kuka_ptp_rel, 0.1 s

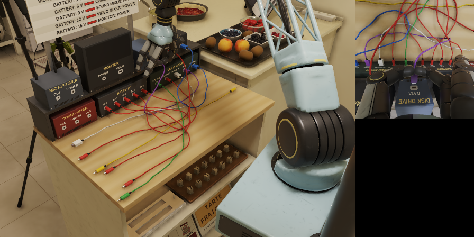R joints 43 42 25 87 -16 51 -92, 755 -316 176, 9 4 -100, 19 98 5, 0, tips 0 -12 158, 30 105 172, 0 8 161, -30 95 176. Torso joints 493. Camera -56 687 832, 48 -65 -59, -81 -59 0

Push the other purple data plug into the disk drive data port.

PTP_REL {A1 -0.15, A2 0.26, A3 -0.05, A4 -0.41, A5 -0.04, A6 0.14, A7 0.03}
